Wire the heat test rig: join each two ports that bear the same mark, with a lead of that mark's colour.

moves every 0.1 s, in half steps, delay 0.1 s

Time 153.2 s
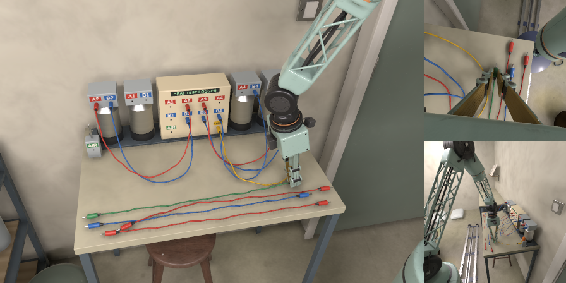C540 R578704450527596506523500403012e600519412

R466422484500480500500
R452414480500474498500
R442416482500472498500
R432422485498470498500
R424430489498470500500
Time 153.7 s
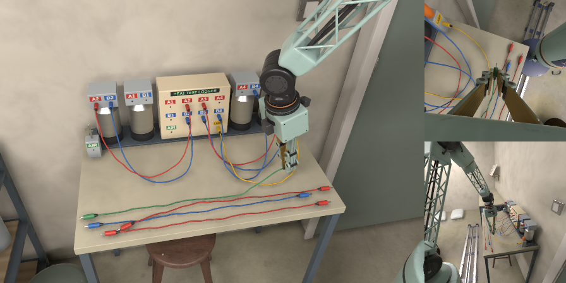C540 R568683446525596513542501409012e610510397

R416438491498468500500
R410444499500468500500
R404452505500466500500
R400464509500466502500
R398474515500466502500
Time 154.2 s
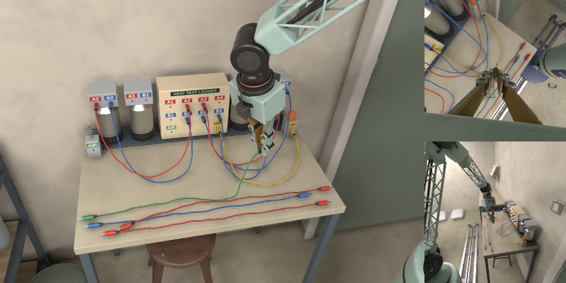C540 R545666445522596518567499426012e609509390

R396484521500466502500
R396492527500464504500
R398502531502464504500
R398512535502464504500
R400524539502464504500
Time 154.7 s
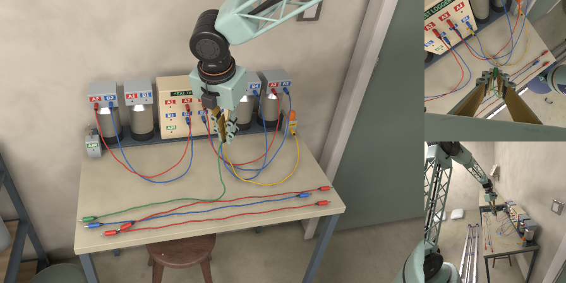C540 R518661450515596523587498450012e596515392

R406532543502464504500
R412542547502466504500
R416550549502466506500
R424560553502466506500
R434566555502466506500
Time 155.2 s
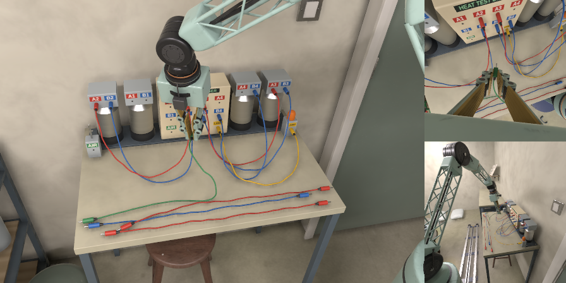C540 R493670462508596526598497480012e579527400

R444576560502468504500
R456580560502468504500
R469580564502470506500
R481576566502472506500
R489558564502476504500
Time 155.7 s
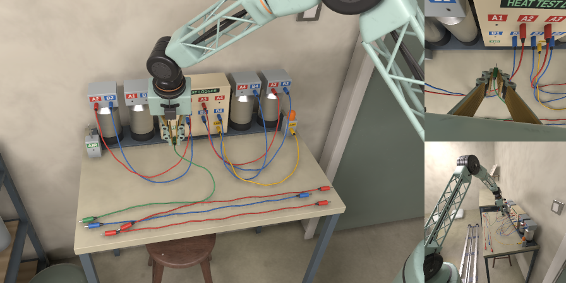C540 R480689477500596526600498508012e567541412

R496540558502482504500
R498518544
R496510530502496502500
R498502514
R500500506
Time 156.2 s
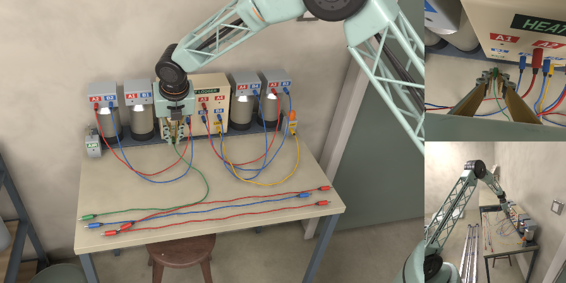C540 R478698490494596526598500522012e565547421

hold
R500500500
hold
hold
hold
R498500506500502500500
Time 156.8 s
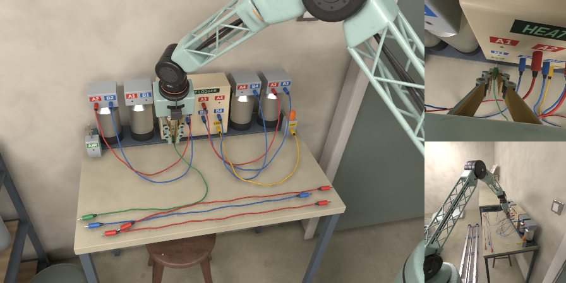C540 R478698491494596527598500522012e565547421

R498500514
R496502518
R496500518
R496500520
R496500522502500500500
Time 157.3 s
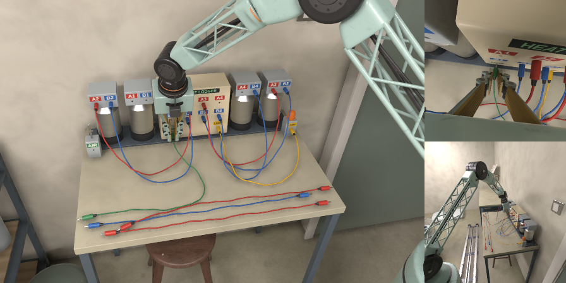C540 R477698495494596526598500521012e564549423

R494502526
R494500526
R496500524
R496500514
R498500506
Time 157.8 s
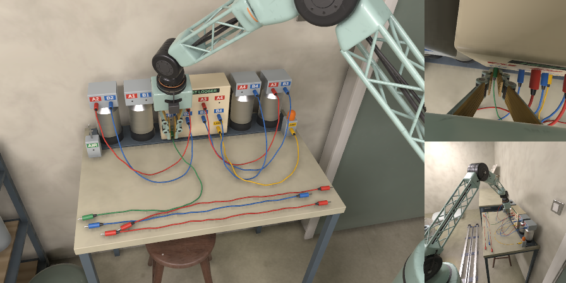C540 R476698498495597525598499521012e564551425

R500500500
R500500500
hold
hold
R502500502500500500511
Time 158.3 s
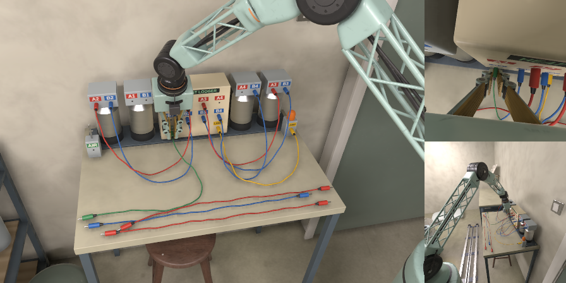C540 R476698497494596527598500521012e564550424

hold
hold
hold
hold
hold
R500494498
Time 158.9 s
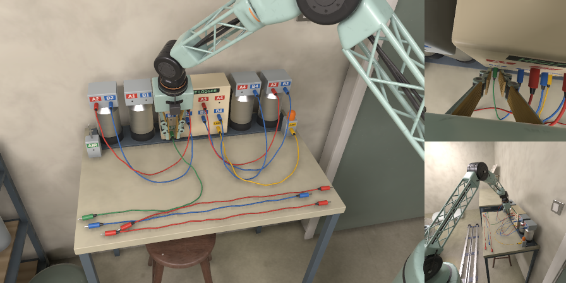C540 R476698498494596527598500522023e564550424

R500480494
R498464486500496500500
R496452474500488500500
R488448458500478498500
R476448442500468498500
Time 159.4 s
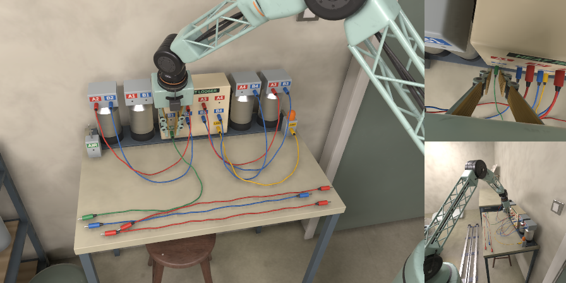C540 R476692494493596527597500525023e567546421

R469462430498464498500
R467472428498464498500
R463482428498464498500
R461488428498462498500
R461494432496462500500
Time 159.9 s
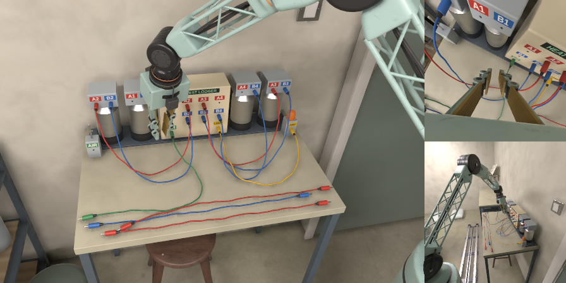C540 R468682477486596524584498555023e569539411

R463500434496464500500
R463504436496464500500
R461508434498462500500
R461510438498462500500
R461512436496464500500
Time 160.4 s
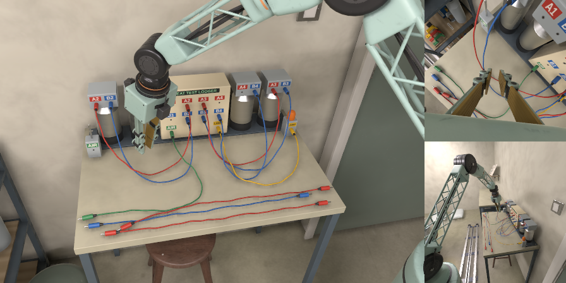C540 R458682458481597517560498580023e567538404

R458514440496464500500
R458516442498462500500
R456518440498462500500
R456520440496464500500
R454522442496464500500
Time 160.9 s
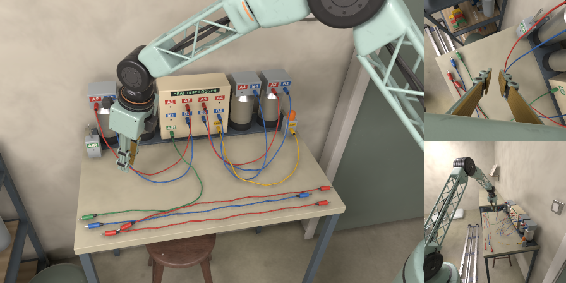C540 R447686442478597509528497596023e560542400

R452522442498464500500
R450524442498464502500
R448524440496462502500
R448524442496462502500
R444524442498464500500
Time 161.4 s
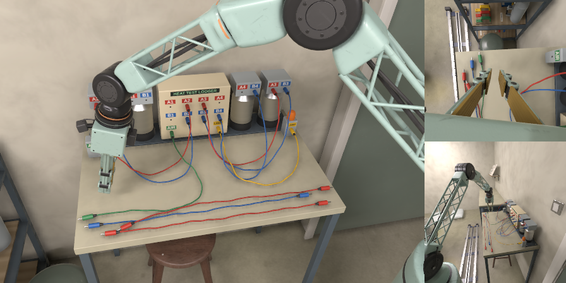C540 R434692425478597500494499600023e551551396

R448522444498468500500
R452520450498474502500
R464516464498482504500
R474510474
R486506486498498502500
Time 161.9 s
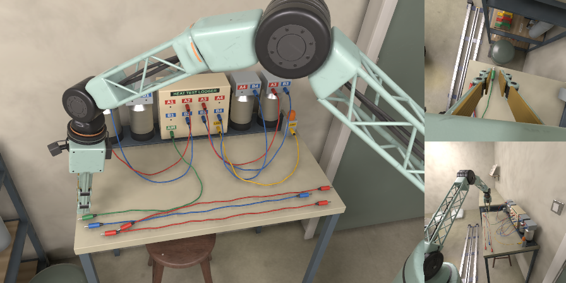C540 R420698411480598493467500594023e540563392

hold
hold
hold
R500500500
hold
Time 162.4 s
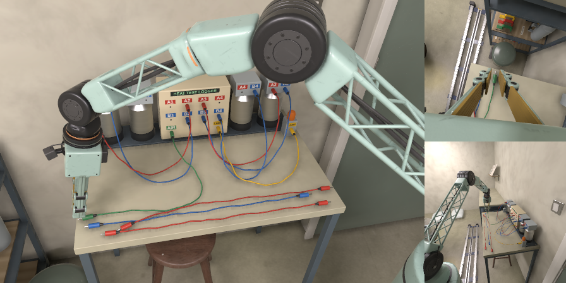C540 R419698410479597493467500594023e540563392

hold
R508508504
R518518508
R522528510
R524530508500498500500
R518528506
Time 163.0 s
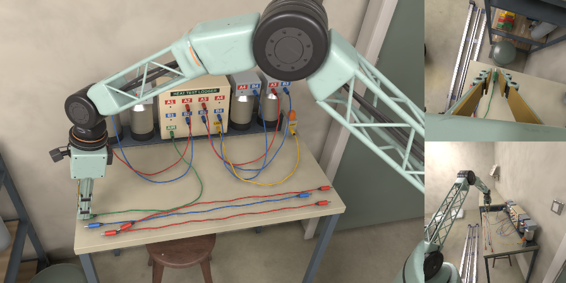C540 R422701411479597492467500594023e541562393

R512522504
R506516502
R502508500
hold
R500500500500500500476
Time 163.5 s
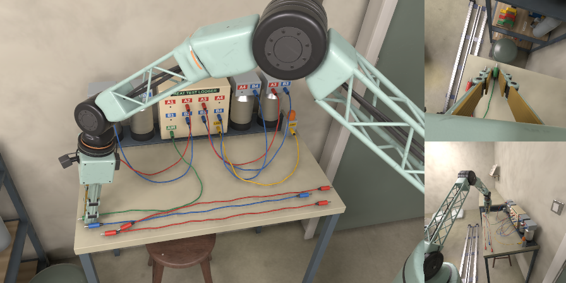C540 R425707412479597492466500594023e541563394

hold
R500500500
hold
hold
hold
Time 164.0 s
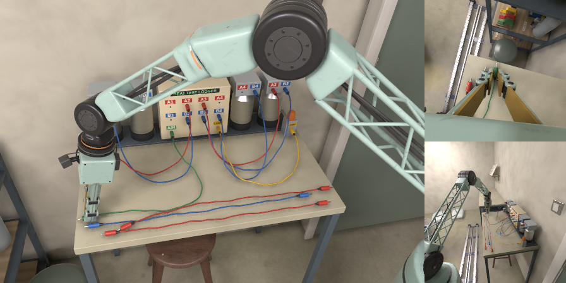C540 R425707412479597492466500594012e541563394

R500498500
R500486500
R500474502500502500500
R498464506500512500500
R496464512500522498500
R494464518500528498500
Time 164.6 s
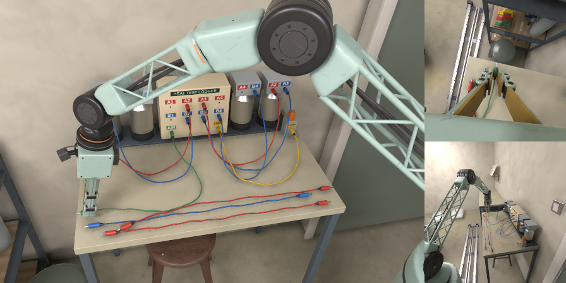C540 R425701413478597493472500596012e542560393

R490464526500534500500
R488468532502536500500
R488472534502536500500
R486480536502536500500
R486482536502536500500
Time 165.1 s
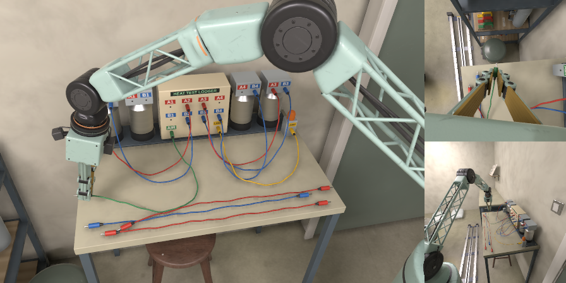C540 R422692421478598500504500600012e544559393

R486488536500538500500
R486492538502538502500
R488496540502536502500
R488496540502536500500
R488498540502536500500
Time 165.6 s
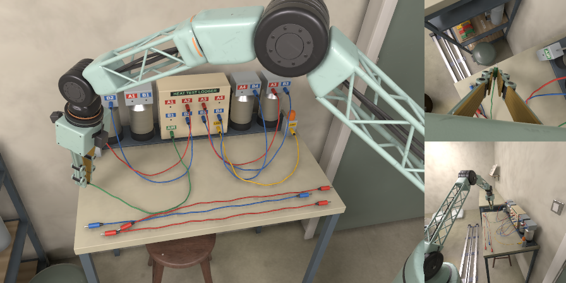C540 R418689432480598509541501591012e541563396

R490502538502536500500
R490506538502536500500
R490508538502536500500
R492508538502536502500
R494512538502536502500
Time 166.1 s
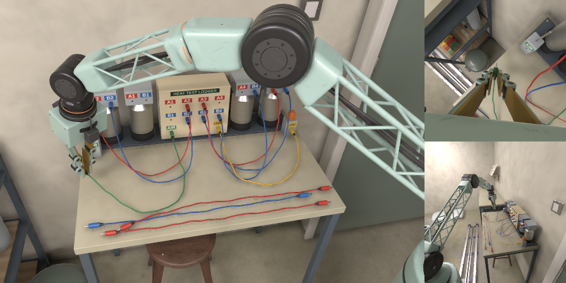C540 R415690441484598514567500574012e537570398

R494516538502536500500
R496516540502536500500
R498520540502536500500
R500520540502536500500
R500524540502536500500
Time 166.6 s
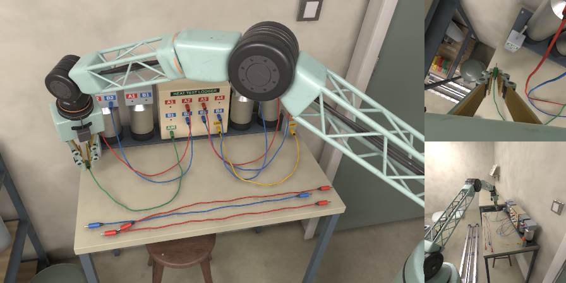C540 R414694452490598519588500547012e532579402

R502522540502534500500
R500518536502528500500
R500514534502522500500
R498510528
R496502524500504502500
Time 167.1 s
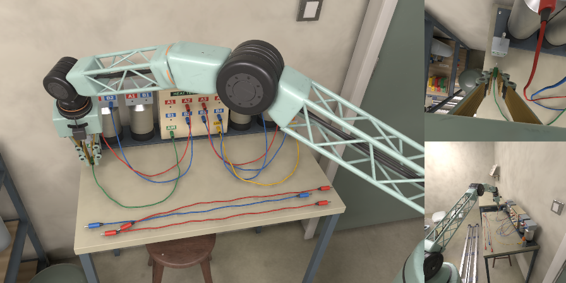C540 R414700463496598522598499522012e527592408

R498500514
hold
hold
R500498500502500500500
hold
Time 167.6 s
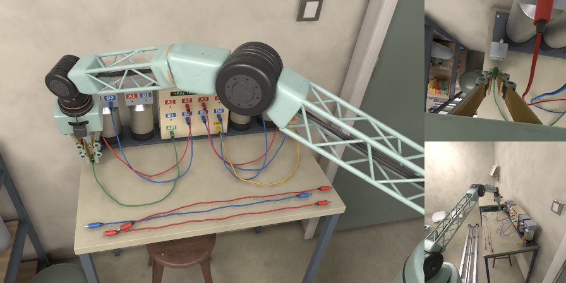C540 R414699464495597522598500522012e527593409

hold
R498500506
R496500514
R496500518
R496500518
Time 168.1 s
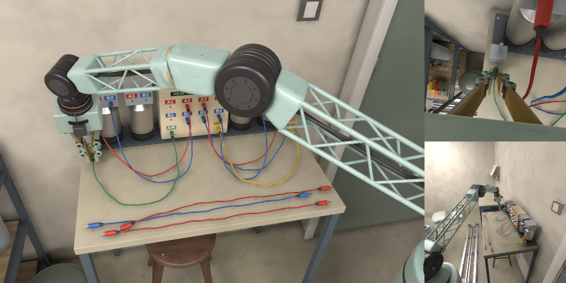C540 R413700466495597522598500522012e527594409

R496500520
R496502522
R494500526
R494500526502500500500
R494502522
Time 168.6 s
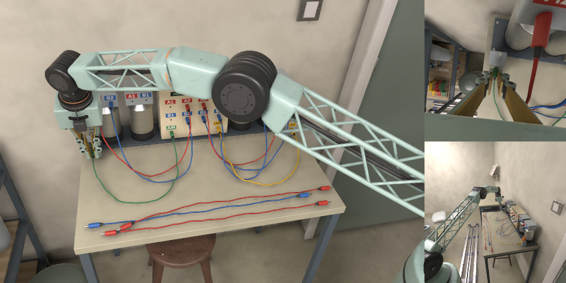C540 R412699470496598521598499521012e526599413

hold
R498502506
R500500500
R500500500
hold
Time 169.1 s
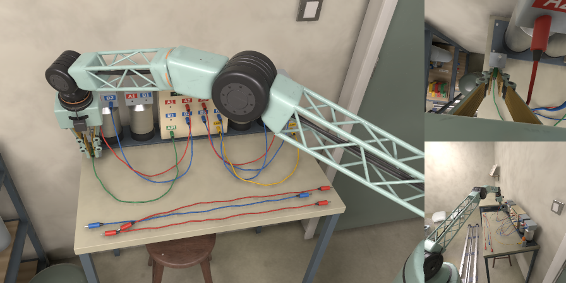C540 R412699471495597522598500522012e526599413

R500500502
hold
R500500502500500500511
hold
hold
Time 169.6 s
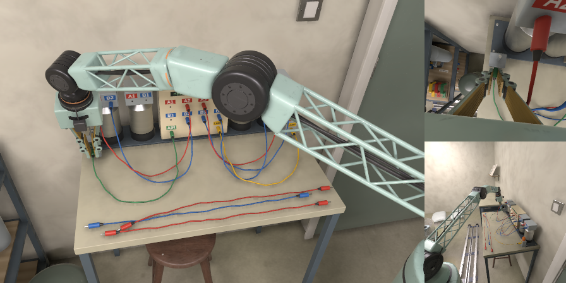C540 R412700471495597522598500522024e526599413

hold
R500498500
R500486496
R500472492
R494462482500490500500
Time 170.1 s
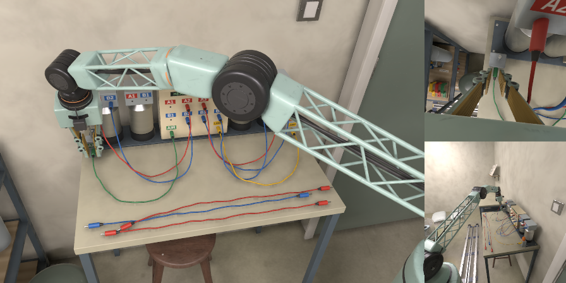C540 R412697470495597522598500522024e526598412

R486462474500480500500
R482466460500470500500
R484472450500464500500
R490478442500462500500
R498484442500462500500
